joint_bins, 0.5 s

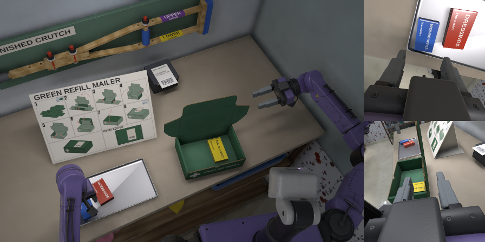R joints 94 53 89 73 13 -91 -56, 573 -169 1018, -9 96 -26, 100 9 0, 44. L joints 129 113 75 120 -28 -153 93, 314 507 913, 0 0 -100, 34 -94 1, 66. Torso joints 626. Base. Camera -110 333 2110, 50 -15 -85, -19 -98 7

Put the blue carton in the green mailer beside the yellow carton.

128 128 128 128 128 128 128 120 149 139 73 125 52 185 77 178 128 128 128 128
